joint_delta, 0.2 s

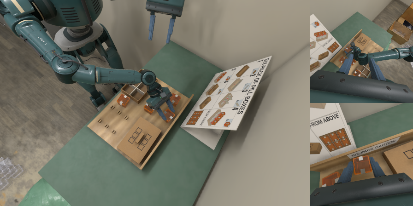R joints 81 3 -98 56 -138 56 72, 694 5 58, 72 1 -69, 2 -100 1, 49. L joints 90 25 -47 87 -97 93 5, 539 54 375, 37 -52 -77, -81 -58 0, 48. Torso joints 382. Camera 807 -271 739, -26 35 -90, 70 71 8

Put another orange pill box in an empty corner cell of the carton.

R518511509525511520495490 L500500500501500500501500
